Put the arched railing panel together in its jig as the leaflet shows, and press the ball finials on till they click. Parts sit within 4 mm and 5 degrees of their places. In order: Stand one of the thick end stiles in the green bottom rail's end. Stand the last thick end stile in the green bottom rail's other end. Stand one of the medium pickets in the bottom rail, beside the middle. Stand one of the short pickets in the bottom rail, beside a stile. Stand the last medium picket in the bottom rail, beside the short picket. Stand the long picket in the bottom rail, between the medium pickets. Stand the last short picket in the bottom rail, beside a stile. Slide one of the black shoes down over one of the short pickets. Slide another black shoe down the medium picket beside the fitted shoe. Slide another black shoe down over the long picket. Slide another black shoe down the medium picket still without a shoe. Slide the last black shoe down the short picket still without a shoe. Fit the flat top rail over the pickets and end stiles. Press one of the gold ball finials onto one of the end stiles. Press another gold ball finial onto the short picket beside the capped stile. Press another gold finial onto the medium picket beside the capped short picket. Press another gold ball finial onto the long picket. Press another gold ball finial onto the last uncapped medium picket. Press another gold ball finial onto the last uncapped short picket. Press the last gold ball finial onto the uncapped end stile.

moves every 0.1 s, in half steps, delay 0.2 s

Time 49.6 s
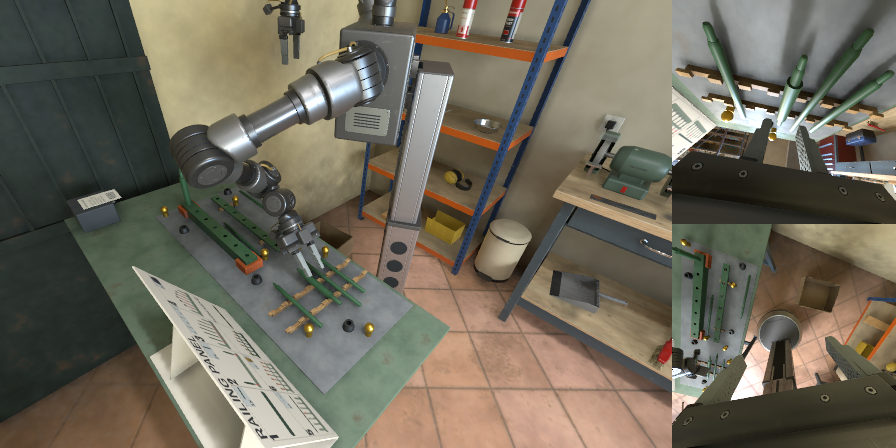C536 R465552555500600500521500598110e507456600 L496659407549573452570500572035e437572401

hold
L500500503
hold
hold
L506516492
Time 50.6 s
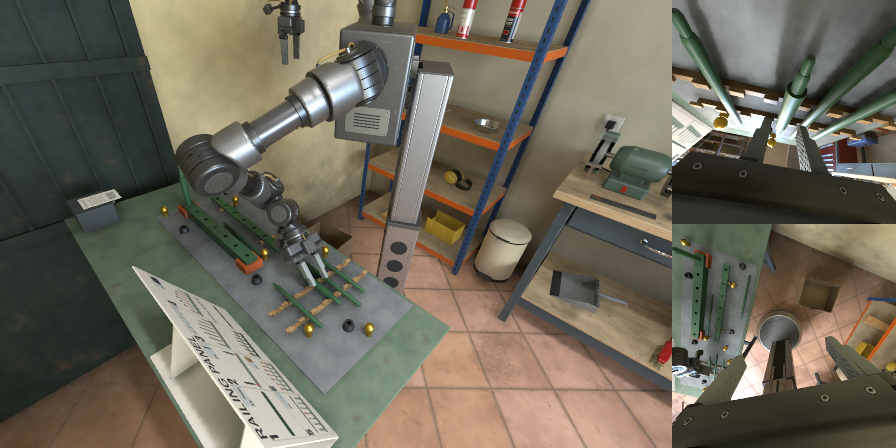C536 R465552555500600500521500598110e507456600 L499666404549573452570500572035e439577399

L506514495
L502506499
hold
L501500502500500500465
hold
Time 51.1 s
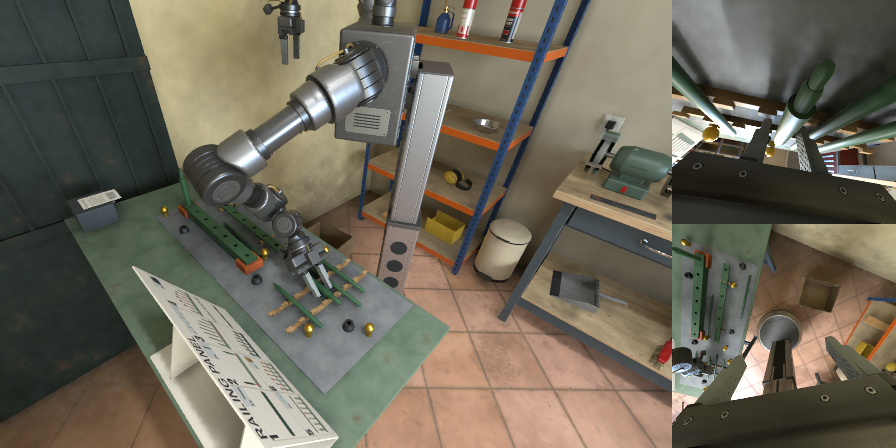C536 R465552555500600500521500598110e507456600 L502671401549573452570500572035e442581398

hold
hold
hold
hold
hold
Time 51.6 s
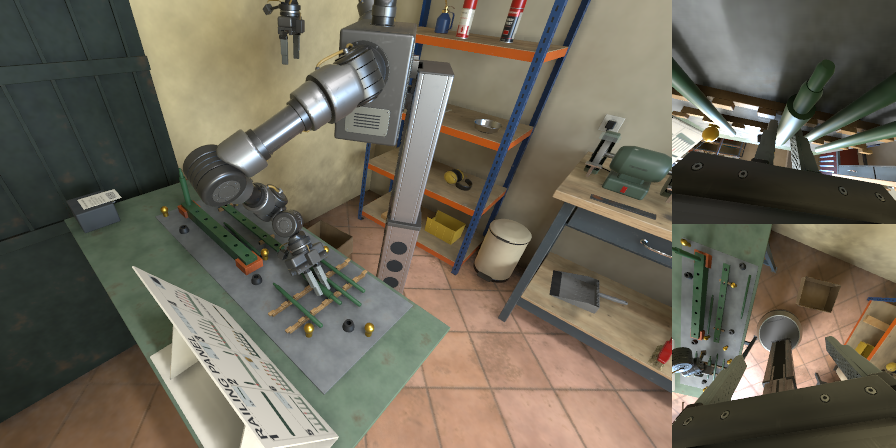C536 R465552555500600500521500598110e507456600 L502671401549573452570500572019e442581398

hold
L497480503
L491460508502500499500
L478440517510504496500
L464432523520510493500
L451446527535518488500
L444472527545522485500e504430454
L440488529552526484500
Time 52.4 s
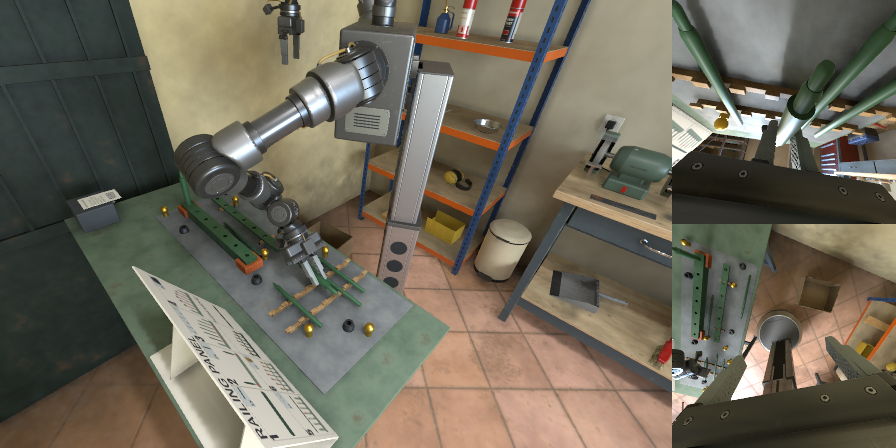C536 R465552555500600500521500598110e507456600 L498662404549575455572494569019e440572395

L441492527555528487500
L444490527555528489500e536464441
L444486527553528491500e539472444
L446480526553530494500e534470454
L445478525554530495500
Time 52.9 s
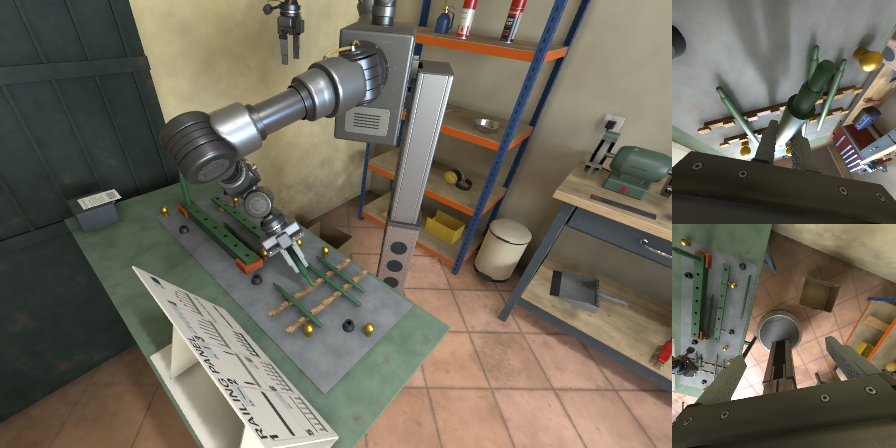C536 R465552555500600500521500598110e507456600 L484657411552583478581460543019e444559382

L444478527554530498500
L444476527554530501500
L446474526555530502500
L446472526555530505500
L447472525553530506500
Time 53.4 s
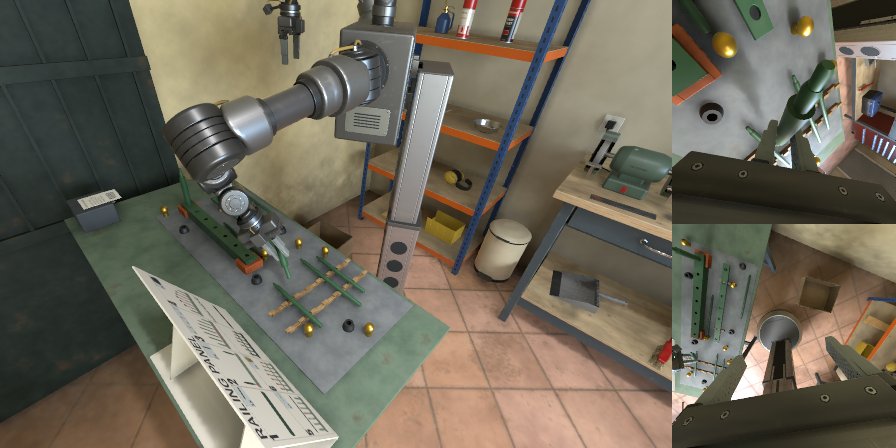C536 R465552555500600500521500598110e507456600 L471653417553585503585447500019e451552374

L447472525552528508500
L444472527556528509500
L447472528555528511500
L447474525553526515500
L447476525551524516500e494492505
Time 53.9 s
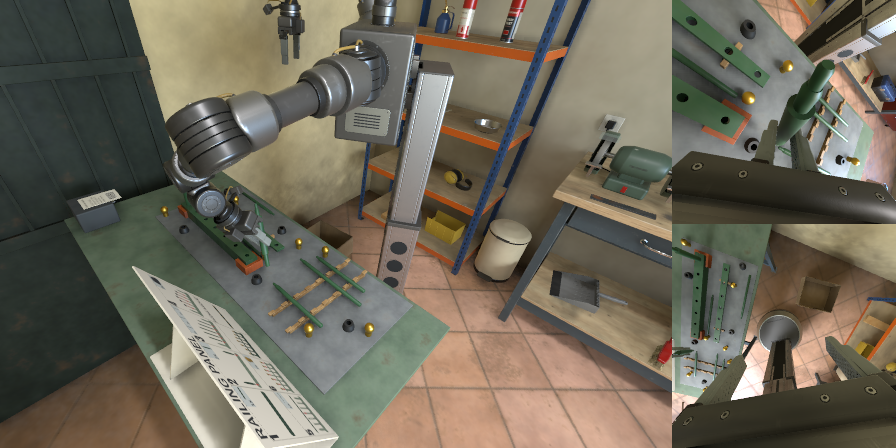C536 R465552555500600500521500598110e507456600 L458646423552580529582462457019e454549370

L453482522547522514500
L460490519539518514500
L476508513525512510500
L488522505
L498518501
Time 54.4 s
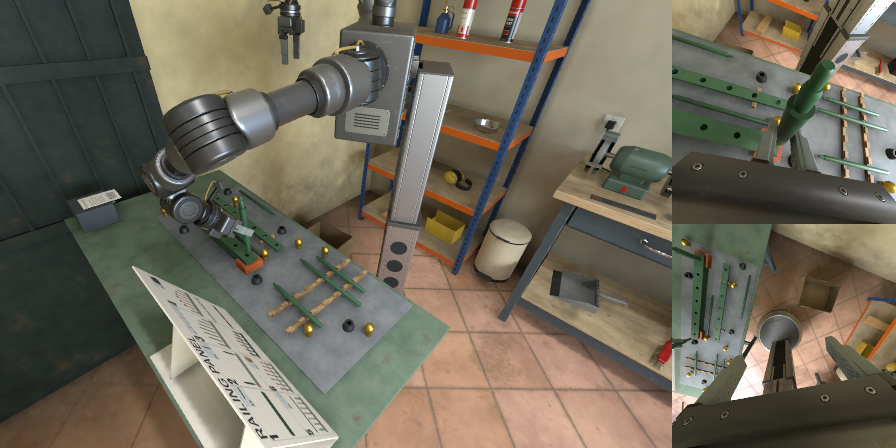C536 R465552555500600500521500598110e507456600 L446641429551570550573495432019e452548372

hold
hold
hold
hold
L500500500
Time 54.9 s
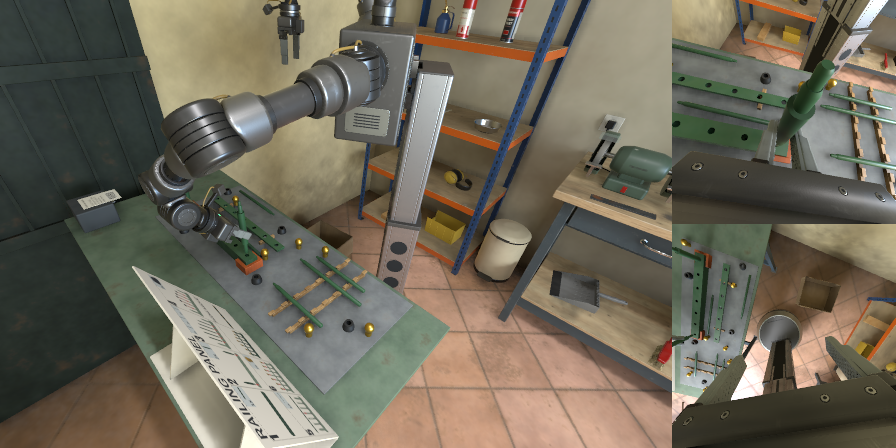C536 R465552555500600500521500598110e507456600 L444645430550569552572500431019e451550373

L500504500
L498508501502500499500
L498510501
L500510500
L503510500
L501512502
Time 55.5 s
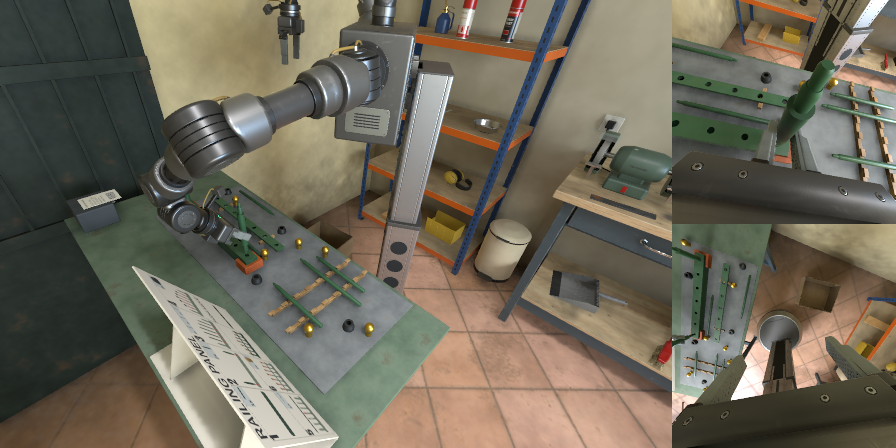C536 R465552555500600500521500598110e507456600 L444646430551569552572500431019e450551374

L500512500
L500510500
L500510500
L500510500
L500510500
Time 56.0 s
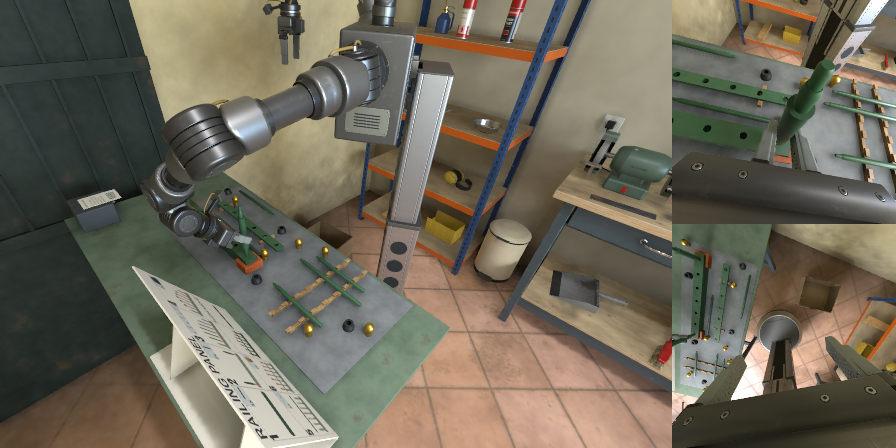C536 R465552555500600500521500598110e507456600 L444649430551568552572500431019e450553375

L500512500
L500512500
L500510500
L500510500
L500510500
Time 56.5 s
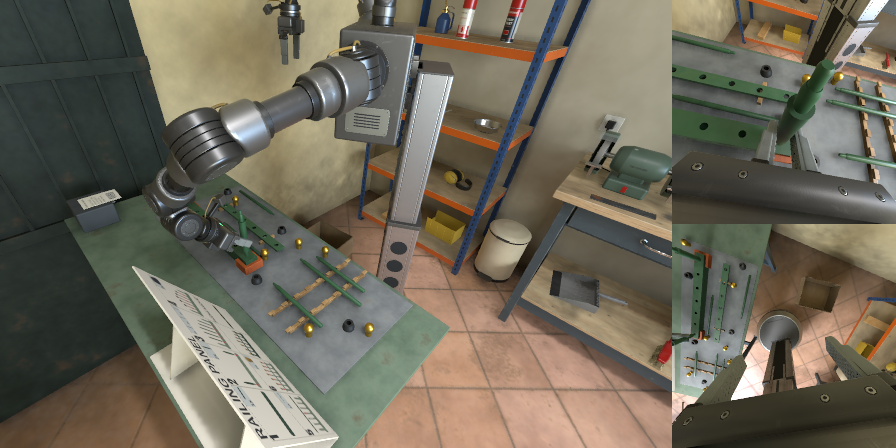C536 R465552555500600500521500598110e507456600 L444653430551568552572500431019e449555376

L500512500
L500510500
L500510500
L500510500
L500512500
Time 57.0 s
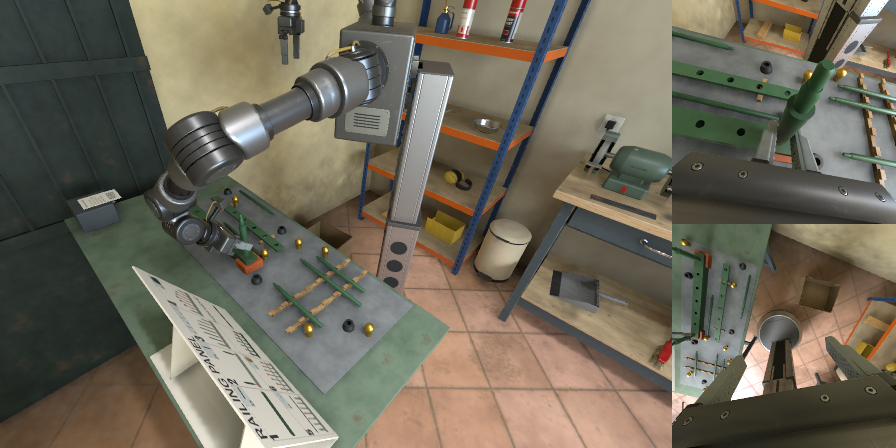C536 R465552555500600500521500598110e507456600 L444656430551569552572500431019e448557378

L500512500
L500498500
hold
hold
hold
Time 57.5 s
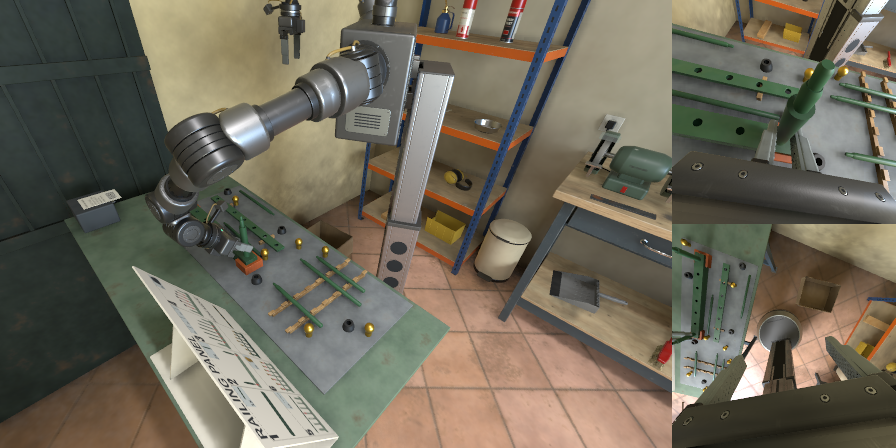C536 R465552555500600500521500598110e507456600 L444657430551568552572500431019e448558378

hold
hold
L500500500498500501513
hold
hold
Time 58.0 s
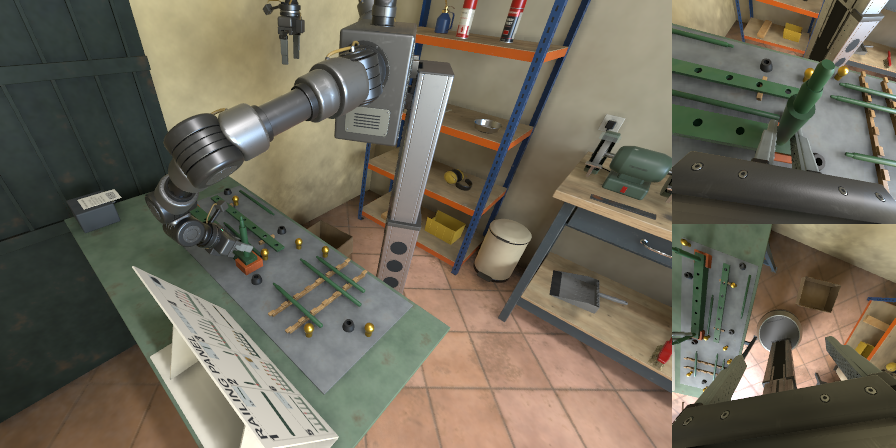C536 R465552555500600500521500598110e507456600 L444657430551569552572500431019e448558378

hold
L499498498
L491486489
L482470479
L472444468493496498500
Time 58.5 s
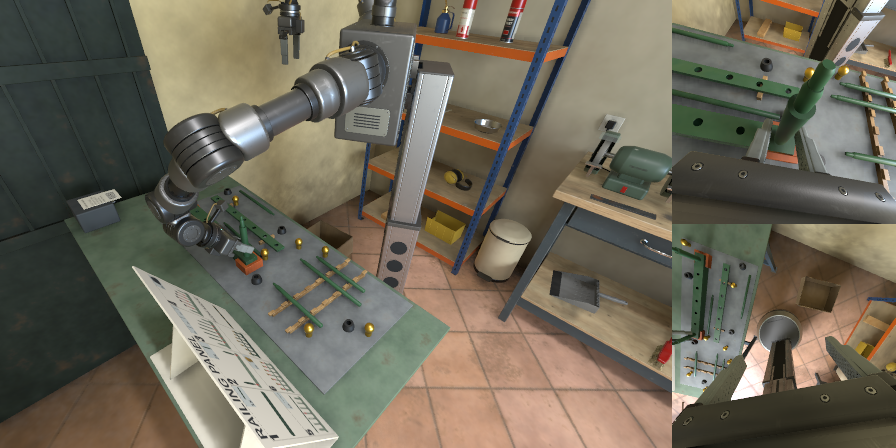C536 R465552555500600500521500598110e507456600 L444657430550569552572500431032e448558378

L468422467482490495500
L473402473468482491500
L484392479457474487500
L494394490451470487500
L497404497447466488490
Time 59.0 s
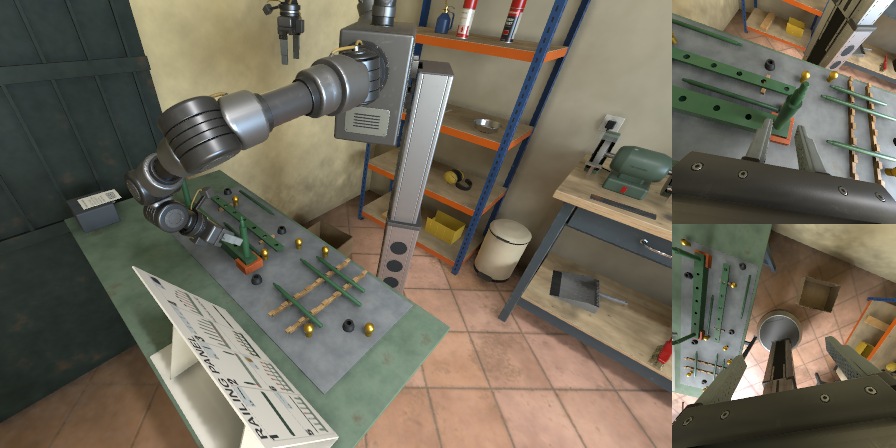C536 R465552555500600500521500598110e507456600 L438643423549573548576490436032e449548374

L498430510447466491500e494454505
L496456520447464491500e476458524
L494484532448464495500e461464537
L492504539449462497500e453482549
L492522549449460499500e443498563
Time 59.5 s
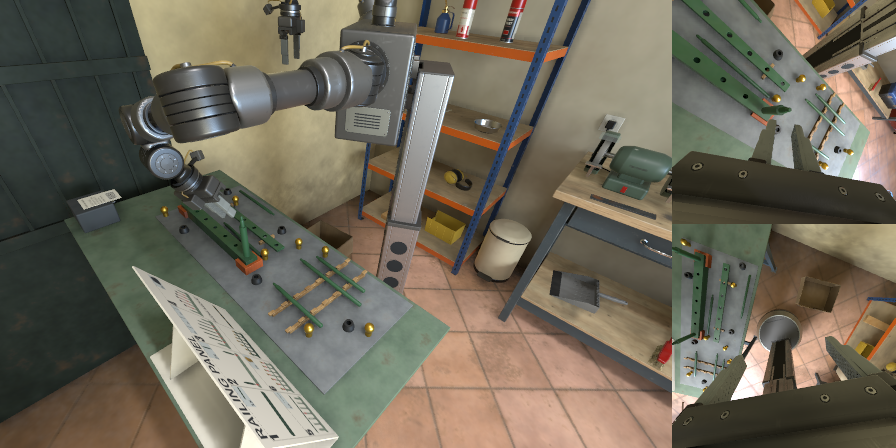C536 R465552555500600500521500598110e507456600 L437623423545585527588463470022e450535373

L491540553450460501500e435510578
L490556559451460505500
L490566565451458508500
L490574570453458510500
L490578570452458512500e436540636
